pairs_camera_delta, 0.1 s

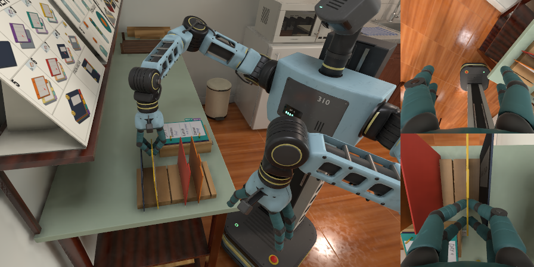R -152 47 759, -1 88 48, -98 10 -19, 0, tips 19 -6 130, 19 7 131, -19 7 131, -19 -6 131. L 129 186 530, -5 78 62, -67 -49 56, 112, tips 19 66 131, 19 -66 131, -19 -66 131, -19 66 131. Base. Camera 1449, 6 -78 -62

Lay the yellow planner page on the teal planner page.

R: position x=-1 y=-31 z=-13 rotation rx=-0.1 ry=+0.0 rz=+0.0 grip=+1 thumb thumb_x=+0 thumb_y=+20 thumb_z=-12 index index_x=+0 index_y=-30 index_z=-21 middle middle_x=+0 middle_y=-29 middle_z=-21 ring ring_x=+0 ring_y=+29 ring_z=-20 | L: position x=+0 y=+0 z=+0 | base forward=+0 left=+0 turn_left=+0.0
